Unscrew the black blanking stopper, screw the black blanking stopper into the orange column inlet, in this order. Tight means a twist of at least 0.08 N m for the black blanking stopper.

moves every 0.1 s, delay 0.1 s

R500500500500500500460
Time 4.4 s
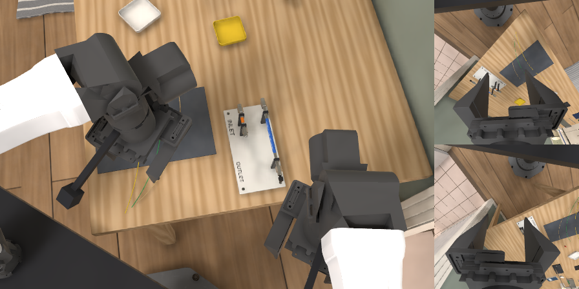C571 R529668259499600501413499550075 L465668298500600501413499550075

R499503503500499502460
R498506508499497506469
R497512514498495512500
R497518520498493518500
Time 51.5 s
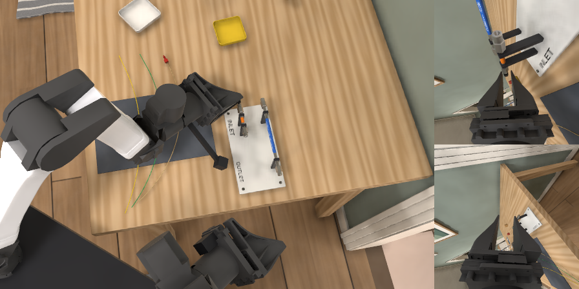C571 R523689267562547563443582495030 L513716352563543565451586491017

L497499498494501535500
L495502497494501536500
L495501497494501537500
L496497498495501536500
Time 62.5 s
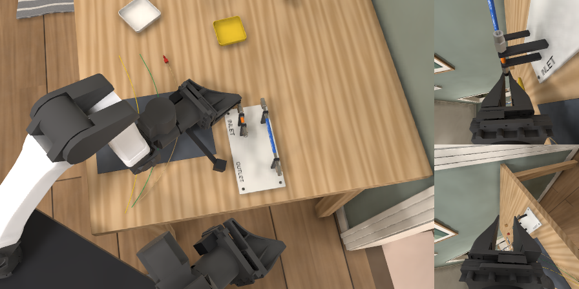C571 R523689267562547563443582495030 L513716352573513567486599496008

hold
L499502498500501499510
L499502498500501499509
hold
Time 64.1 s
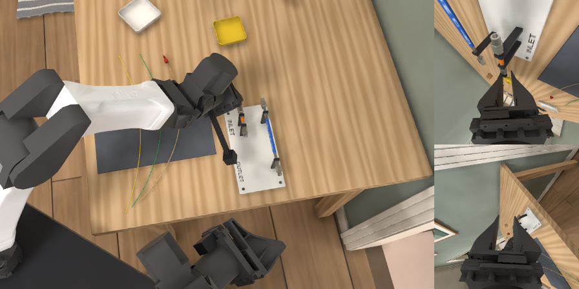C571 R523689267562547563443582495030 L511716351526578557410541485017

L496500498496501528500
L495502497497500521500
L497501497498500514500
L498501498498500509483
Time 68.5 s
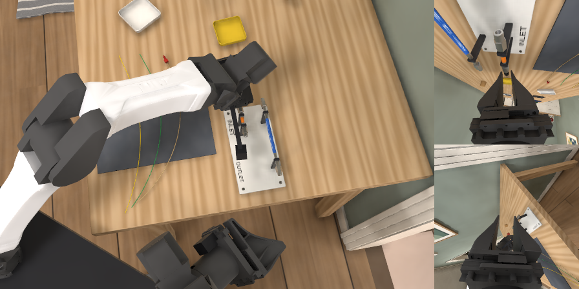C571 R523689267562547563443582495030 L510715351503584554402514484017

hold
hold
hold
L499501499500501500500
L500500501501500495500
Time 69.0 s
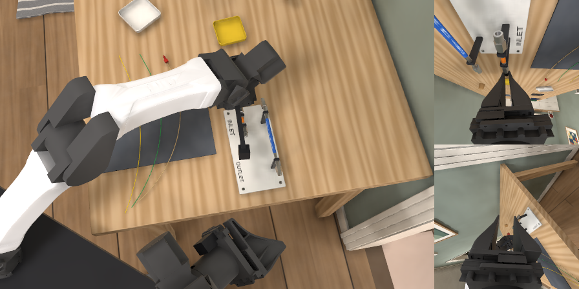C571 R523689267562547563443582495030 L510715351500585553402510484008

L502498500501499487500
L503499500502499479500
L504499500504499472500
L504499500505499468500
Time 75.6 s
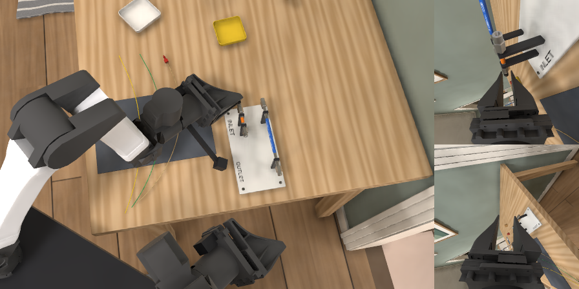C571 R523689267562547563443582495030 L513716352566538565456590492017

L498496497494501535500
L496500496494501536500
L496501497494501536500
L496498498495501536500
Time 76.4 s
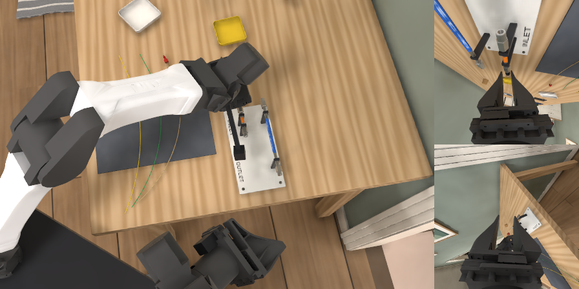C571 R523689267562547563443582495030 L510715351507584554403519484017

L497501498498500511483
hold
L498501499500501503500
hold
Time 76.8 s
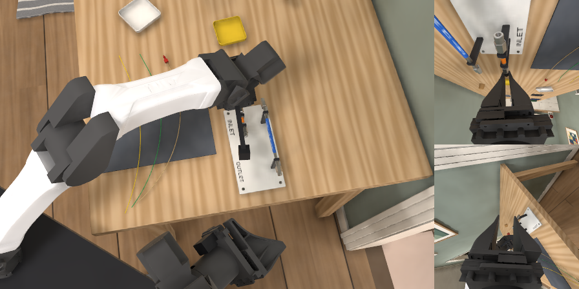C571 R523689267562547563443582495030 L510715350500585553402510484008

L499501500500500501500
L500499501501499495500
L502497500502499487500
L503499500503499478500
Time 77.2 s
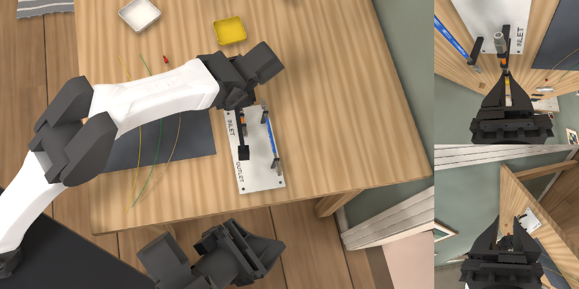C571 R523689267562547563443582495030 L510715351506584555403518483008

L504500501504500472500
L504499501505500469500
L504500501505500468500
L503503500505499468500
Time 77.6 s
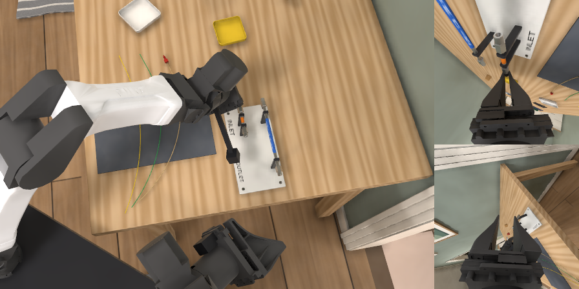C571 R523689267562547563443582495030 L511716351537572559417555486008

L502506499504499469500
L502506499504499469500
L502505499505499468500
L502504500505499469500
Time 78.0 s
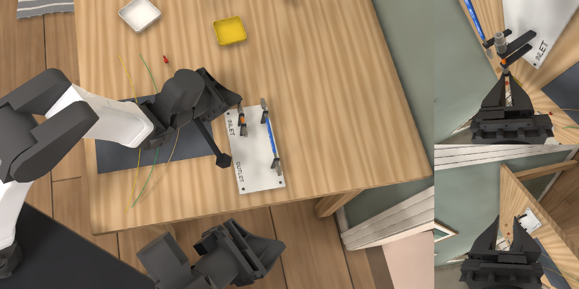C571 R523689267562547563443582495030 L512716352562545564449585490008

L502503500505500469500
L502502500504500474500
L501501500504500479500
L501501500502500488500
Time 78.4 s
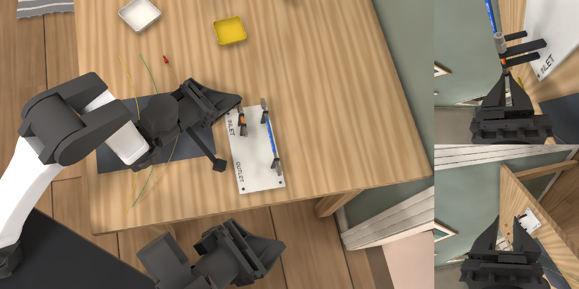C571 R523689267562547563443582495030 L513716352573516567483598496008

hold
hold
L500502500499500500510
L500502499499501499509
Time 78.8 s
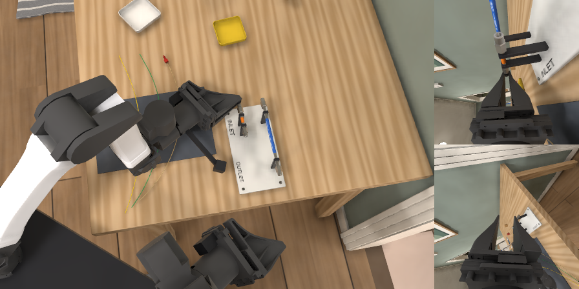C571 R523689267562547563443582495030 L513716352573512567487599496018

hold
L500501499500500500500
L500500500500500501500
L499499501499500508500
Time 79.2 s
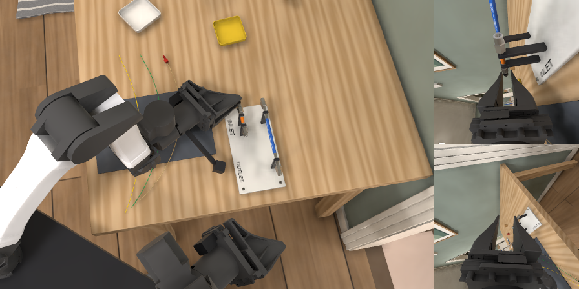C571 R523689267562547563443582495030 L513716352574512567487599496017

L502497498498500517500
L500494501497500526500
L500495499496501532500
L498497498495501535500
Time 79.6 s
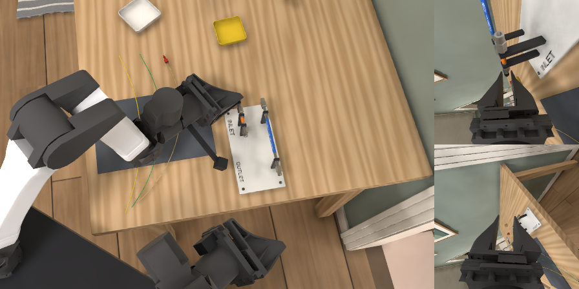C571 R523689267562547563443582495030 L513716352566537565457590492017

L497498497494501536500
L496501497494501537500
L495501497494501536500
L496497498494500535500
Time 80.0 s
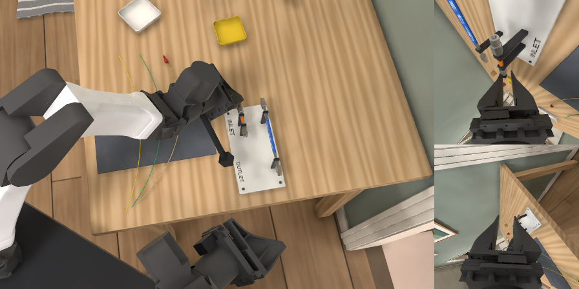C571 R523689267562547563443582495030 L511717351539570559419556486017

L497496499495500535500
L497498499496501530500
L496500498496501525500
L495501498497501517500
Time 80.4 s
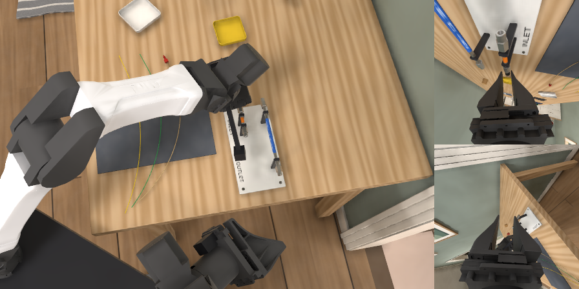C571 R523689267562547563443582495030 L510715351507584554403519484017

L498501499498500511483
L498501498499500506500
hold
hold
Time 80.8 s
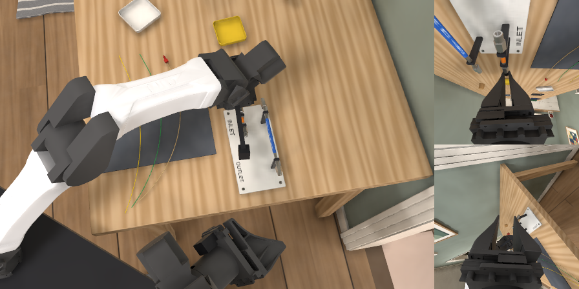C571 R523689267562547563443582495030 L510715351500585553402510484008

L499502499500500500500
L500500500501500494500
L503499500502499486500
L504500500503499477500
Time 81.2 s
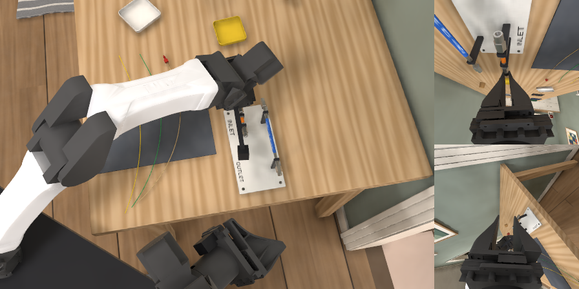C571 R523689267562547563443582495030 L510715351507583555403519484008

L505500500504500471500
L505500501505500466500
L505500501505500465500
L504503500505499466500
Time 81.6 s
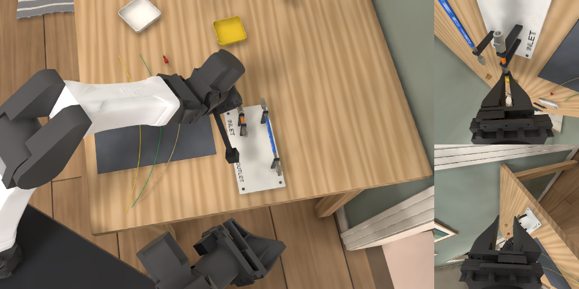C571 R523689267562547563443582495030 L511716352539570560419557486008

L503506499505499467500
L502506499505499467500
L502505499505499467500
L502504499504500472500
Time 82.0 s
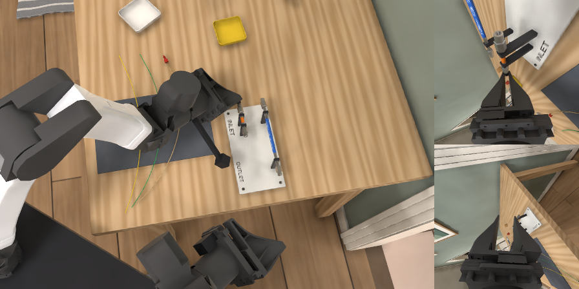C571 R523689267562547563443582495030 L512716352564541565453588491008

L501504498503500480500
L500504498501500489500
L499504498
hold
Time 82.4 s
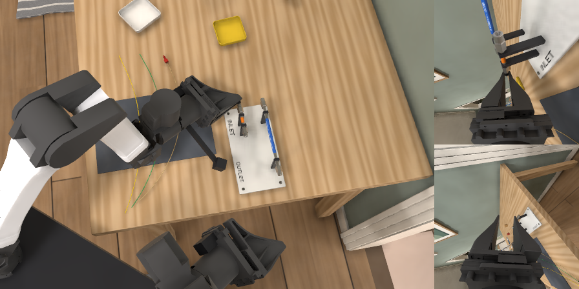C571 R523689267562547563443582495030 L512716352570526566470595494008

hold
L500503498500500495500
L500502499501500490500
L500501499501500487500
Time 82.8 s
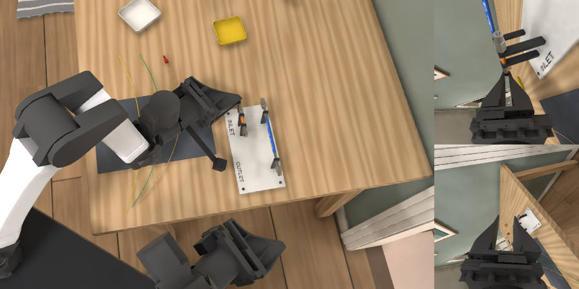C571 R523689267562547563443582495030 L512716352572521567476597495008

L501501498501501488500
L500501498500501491500
hold
hold
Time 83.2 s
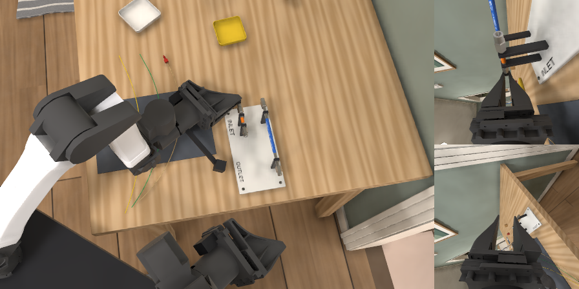C571 R523689267562547563443582495030 L513716352573512567486599497008

L500502498499501499510
L500502498499501499509
hold
hold
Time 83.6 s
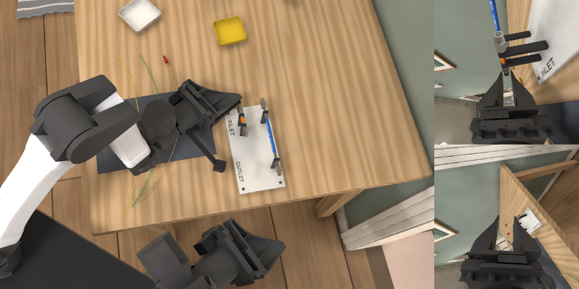C571 R523689267562547563443582495030 L513716352573512567486599497017

L499502498499501500500
L500500498498501507500
L501499497497501516500
L501495500496501525500
L501494499496501531500
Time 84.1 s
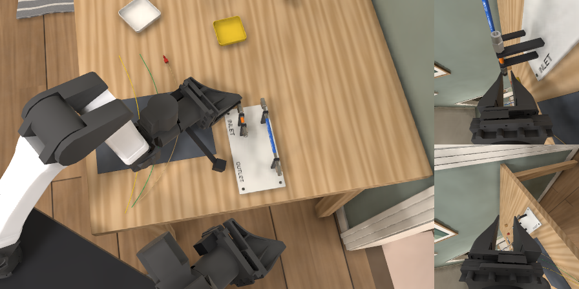C571 R523689267562547563443582495030 L513716352570529566468594493017

L499496498495501535500
L498496497494501536500
L496500497494501536500
L495501497494501536500
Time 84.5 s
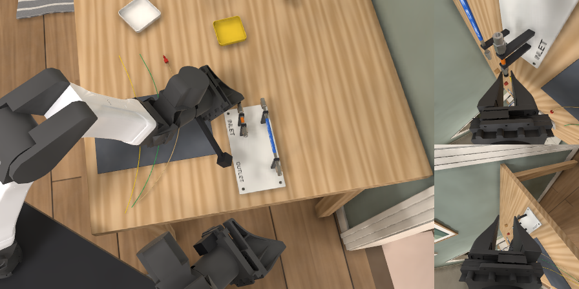C571 R523689267562547563443582495030 L512717351547564561426566487017

L496498499494501536500
L496496499495501535500
L496498498496501531500
L495500497496500525500
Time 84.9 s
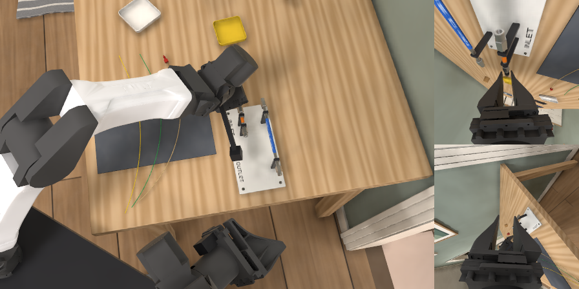C571 R523689267562547563443582495030 L511715351514582556405526485017

L496501498497500517500
L498500499498500510483
L499501499499500506500
hold
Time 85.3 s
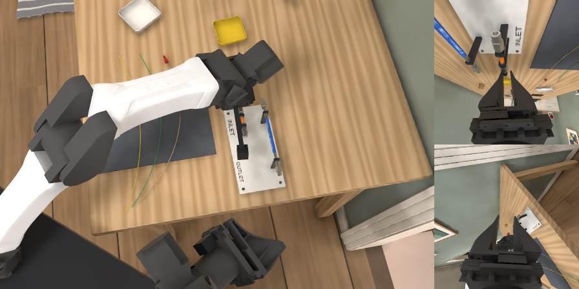C571 R523689267562547563443582495030 L510715351500585553402510484008

hold
L499501500500501500500
L500500501501500493500
L503499500502499485500
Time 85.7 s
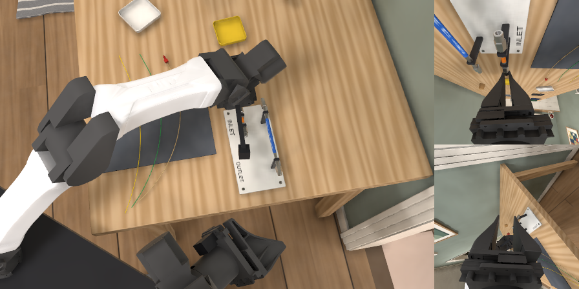C571 R523689267562547563443582495030 L510714351502584554402513484008

L504500500504499476500
L504500500505499469500
L505500500505499463500
L504499500505500462500
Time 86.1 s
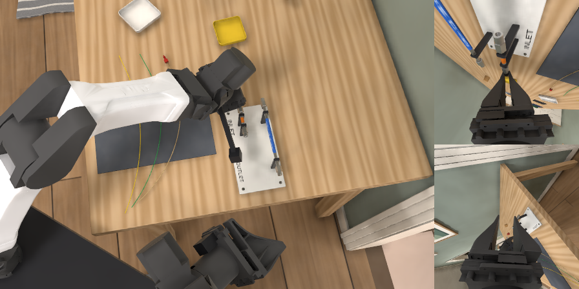C571 R523689267562547563443582495030 L511716352532574559414549485008

L503502499505500463500
L502505499505499465500
L501504498503499472500
L499504498502500479500
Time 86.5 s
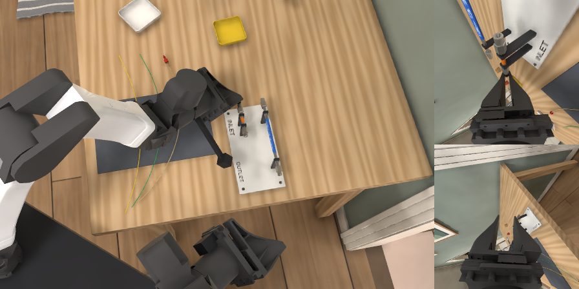C571 R523689267562547563443582495030 L512716352560547564446583490008

L498504497500501488500
L498504497
hold
hold
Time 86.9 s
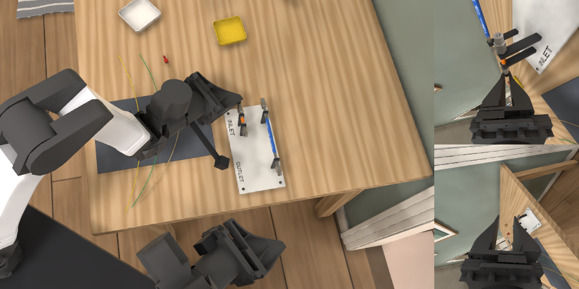C571 R523689267562547563443582495030 L512716352565540565454588491008

L498504497499500495500
L498504497500500490500
L499504498501501487500
L499503498500501488500
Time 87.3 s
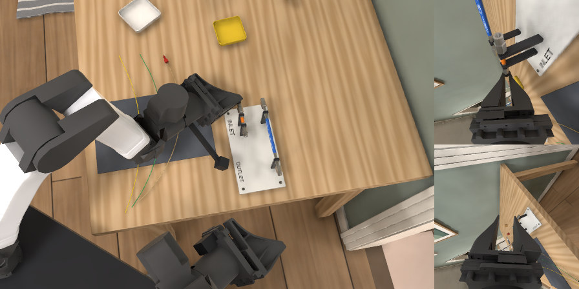C571 R523689267562547563443582495030 L513716352568531566464593493008

L498503497500501492500
hold
hold
L498504497498501499514
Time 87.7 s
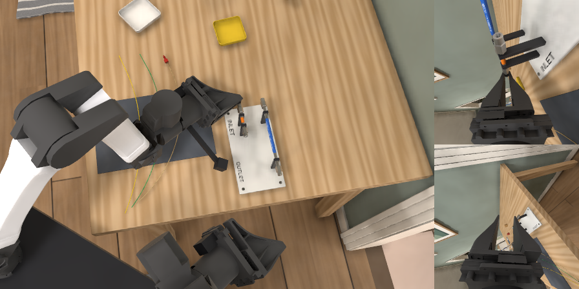C571 R523689267562547563443582495030 L513716352570526566470595494008

hold
hold
hold
L497502498499500500503
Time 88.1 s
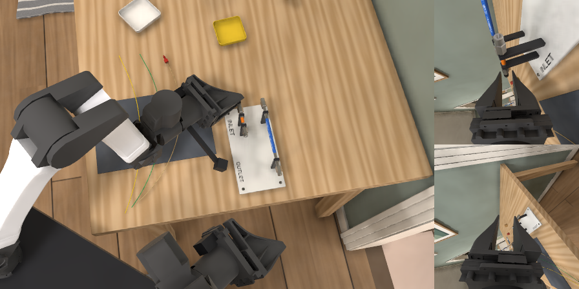C571 R523689267562547563443582495030 L513716352570526566470595494022

L495497496500500499500
L491490494501500498506
L485484491501499499500
L479480492501498501506
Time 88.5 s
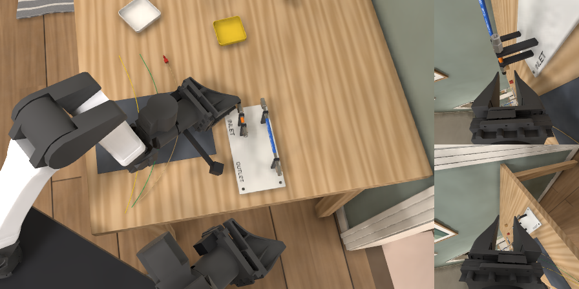C571 R523689267562547563443582495030 L509715349570527566470595493031

L469476502500495505500
L463474512499492510506
L462478514498492511500
L468484510497493510500
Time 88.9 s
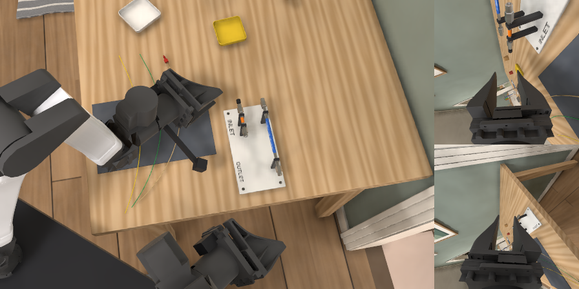C571 R523689267562547563443582495030 L497705352561534571461592490043

L475492504497495508500
L481494503498496506500
L489497502499498504500
L495498501499499502503
